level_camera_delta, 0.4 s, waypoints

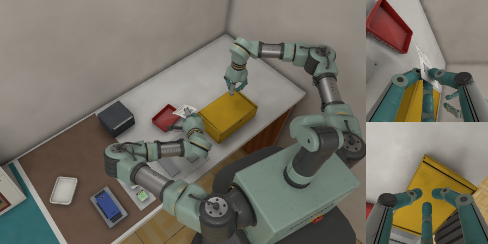R 226 1060 889, 0 100 0, 64 0 -77, 20, tips 0 -18 147, 15 9 146, -15 9 146. L 29 1056 751, -13 42 90, -36 -86 36, 0, tips 0 12 145, 5 0 146, -6 -1 146. Base. Camera 1195, 0 83 56, 100 0 0

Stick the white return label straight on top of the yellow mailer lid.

R501500500500500500501t500500500i501500500m500500500 L638499531501500499500t500494497i489504494m511504493 B500500500
